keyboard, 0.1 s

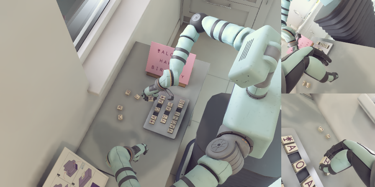R -28 1345 719, 1 100 -1, -100 1 4, 21, tips 13 22 105, 17 56 105, 3 55 106. L -77 1286 409, 0 100 0, -68 0 -73, 32, tips 13 -17 104, 18 -61 105, 3 -62 105. Base. Camera 1403, -5 87 49, 100 6 0

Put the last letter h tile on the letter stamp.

R> d6 f2 s17 e5 x15
